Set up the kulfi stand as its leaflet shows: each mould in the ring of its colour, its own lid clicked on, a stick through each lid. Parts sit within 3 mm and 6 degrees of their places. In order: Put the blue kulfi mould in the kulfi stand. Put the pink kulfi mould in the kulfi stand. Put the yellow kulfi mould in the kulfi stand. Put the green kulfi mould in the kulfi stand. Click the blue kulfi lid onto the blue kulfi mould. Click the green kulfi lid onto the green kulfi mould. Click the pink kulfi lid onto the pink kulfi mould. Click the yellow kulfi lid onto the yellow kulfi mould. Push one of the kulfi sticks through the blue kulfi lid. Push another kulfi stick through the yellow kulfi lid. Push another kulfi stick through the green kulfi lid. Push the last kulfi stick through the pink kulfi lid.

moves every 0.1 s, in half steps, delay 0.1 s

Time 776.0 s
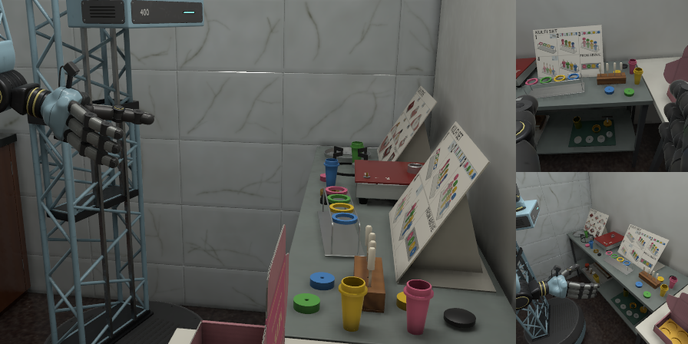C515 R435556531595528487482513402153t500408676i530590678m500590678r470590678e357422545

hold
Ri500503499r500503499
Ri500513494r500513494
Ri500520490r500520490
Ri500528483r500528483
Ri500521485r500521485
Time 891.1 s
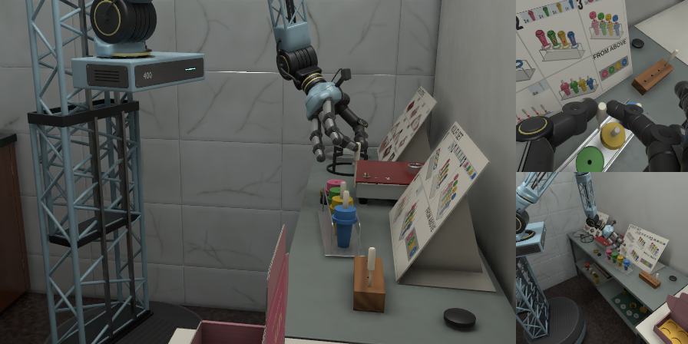C515 R557571578548563439423496436008t500483675i530595676m500514678r470600675e492417611

R476496547500496500500
R485498525
R494500510
hold
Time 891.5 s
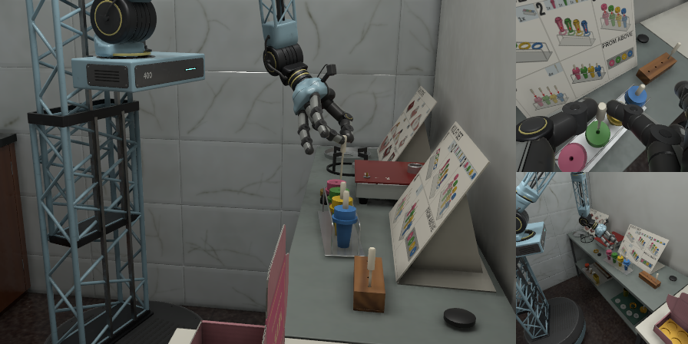C515 R552569589550563440425496434008t500483675i530595676m500514678r470600675e492414615

R500500500
hold
R497508499499500498500
R496522502496500495500
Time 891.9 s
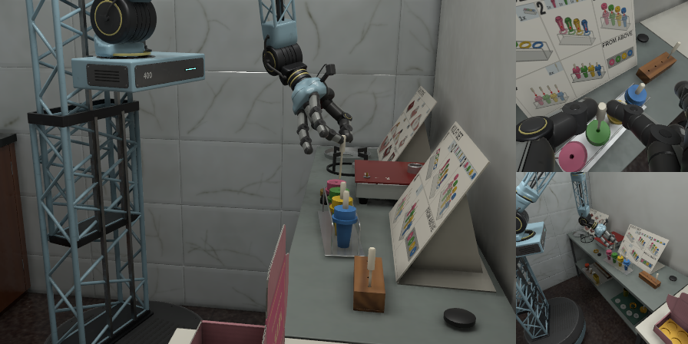C515 R552569589550562440425496434008t500483675i530595676m500514678r470600675e492414615

R495530503496500495500
R497530504496498497500
R498524501
R497520499499500498500
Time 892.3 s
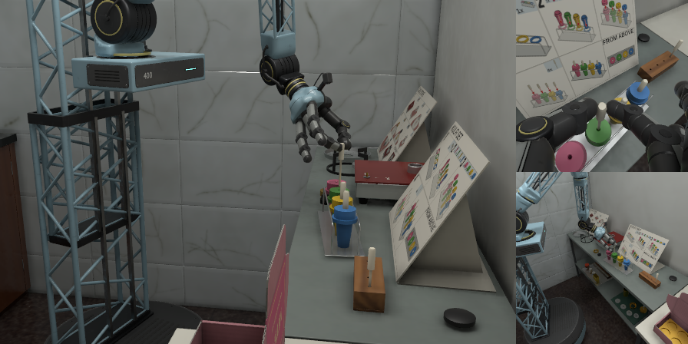C515 R551575590552560439426496433008t500483675i530595676m500514678r470600675e497420614

R500522500
R500526500
R500534500
R500546500
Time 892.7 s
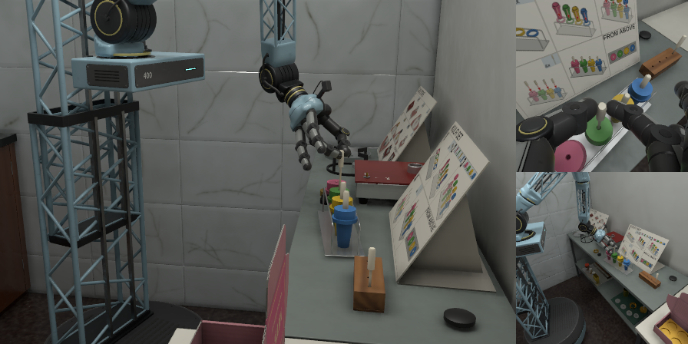C515 R551580589552559439425497433008t500483675i530595676m500514678r470600675e501425612

R500552500
R498550501
R498542501
R500530500
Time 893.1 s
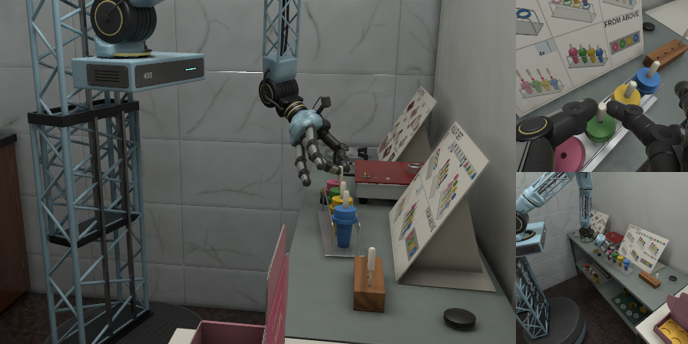C515 R551590589552559439425496433008t500483675i530595676m500514678r470600675e507435610

R500518500
R498512501
hold
R499502498
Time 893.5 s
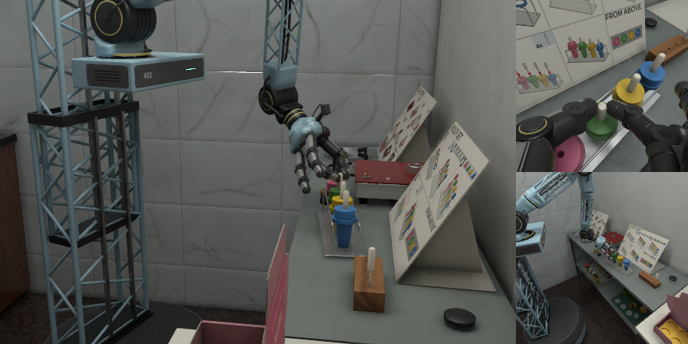C515 R551594590552559439426496433008t500483675i530595676m500514678r470600675e510440609

hold
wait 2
Rt500504499m500495498
R500500500500502500500t500501500m500499500
Rt500499500m500501500
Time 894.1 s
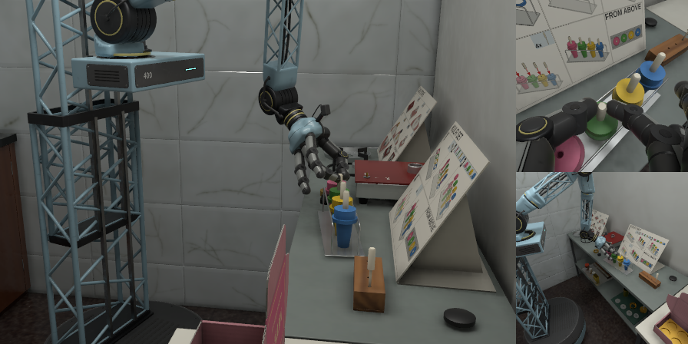C515 R551594589552559439426496433009t500483675i530595676m500514678r470600675e510440609

R501500502500502500500
Rt500499500m500500499
R500496500500502500500t500498500m500501500
R500478500t500495500m500504500
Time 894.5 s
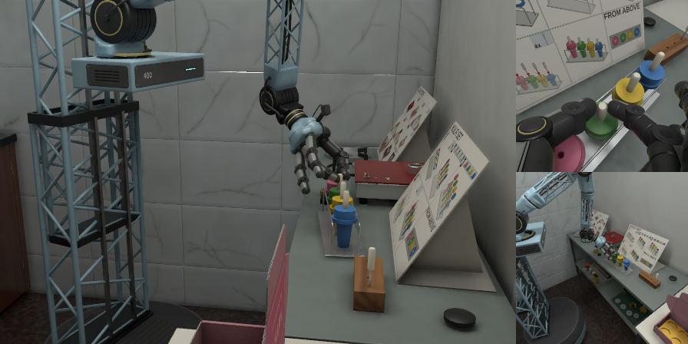C515 R551594589551559438425496434012t500482676i530595676m500516678r470600675e510440609

R500458496
R499442474t500497500i500510495r500508495
R499438445i500517491r500515491
R500456416501502502500i500519489m500501500r500516490
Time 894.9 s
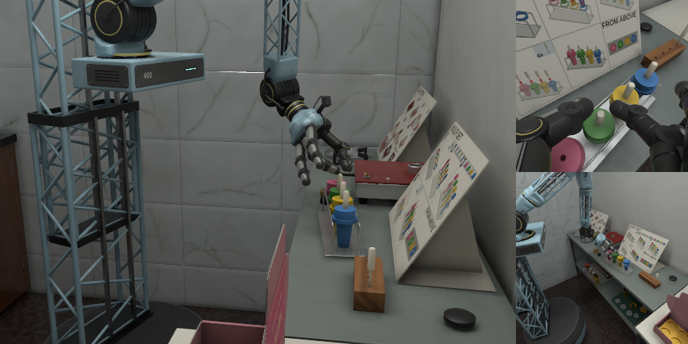C515 R551587588551559438424497435019t500477676i530597676m500520678r470601674e506433610

R501480398i500515489r500513490
R501500389i500511491r500507494
R500508387502502499500i500510492r500505496
R498512388503502501500r500506495
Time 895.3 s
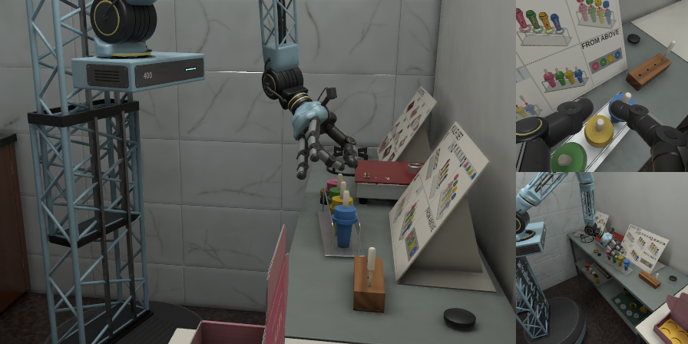C515 R551581568550560437424496436020t500477676i530617663m500521678r470616665e497427601

R499512390r500505496e477510451
R499512390501502502500i500501499r500505496e480516452
R499514390r500505496e479518450
R498514388r500504496
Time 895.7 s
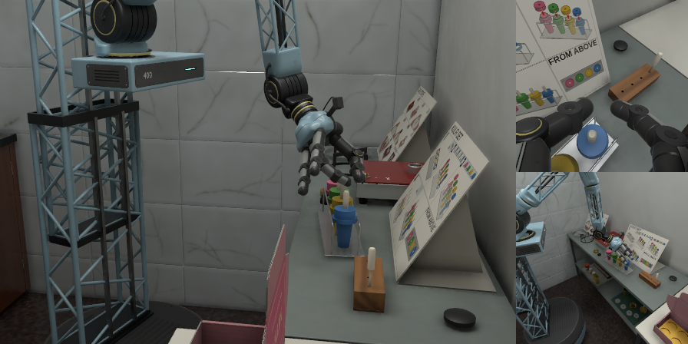C515 R551584545548561437423496437021t500477676i530624657m500521678r470620661e492429590

R499512390502502499500
R498512393503502501500i500502498
R497512391501502502500
R499512390
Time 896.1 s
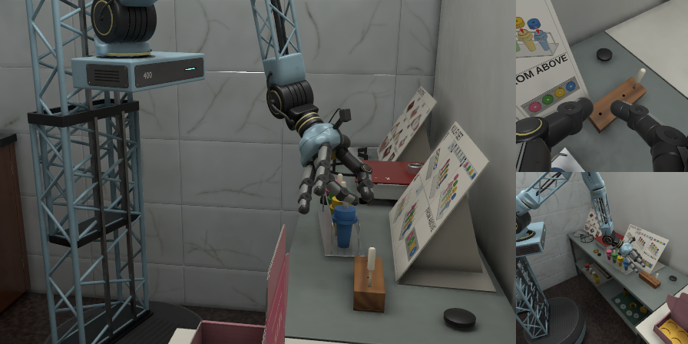C515 R551587523547562437422497438021t500477676i530623659m500521678r470624657e487434580

R500512392500502500500i500503497
R500510401
R498510415
R499506436500502500500
